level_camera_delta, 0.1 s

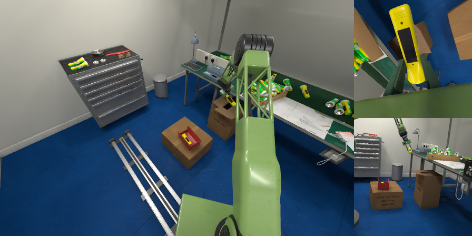R 465 767 981, 38 88 27, -81 46 -35, 35. Base. Camera 1597, 0 73 69, 100 0 0

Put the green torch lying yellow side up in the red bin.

R461540484496498505489 B500500500
